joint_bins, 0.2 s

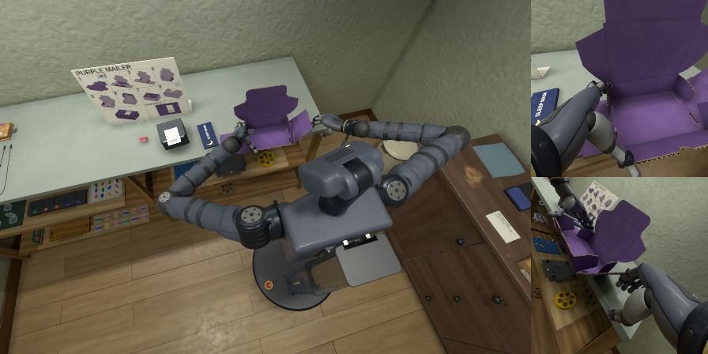R joints 112 73 -134 125 20 -12 67, 503 -202 870, 34 28 -90, 70 57 44, 44, tips 15 17 124, 20 76 125, 4 76 125, -12 77 121, -27 79 109. L joints 62 55 -73 115 47 -46 83, 550 115 849, 5 -57 -82, -100 -5 -3, 96, tips 16 37 105, 22 -130 107, 3 -131 108, -13 -131 105, -31 -125 83. Torso joints 589. Base. Camera -113 254 1810, 42 -14 -90, -27 -96 2

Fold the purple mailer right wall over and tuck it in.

127 127 128 127 128 129 129 118 128 128 128 128 128 128 128 128 128 128 128 128 128 128 128 116 129 131 132 100 136 138 255 128 128 128 128 128 128 128 128 128 128 128 128 128 128 128 128 128 128 128
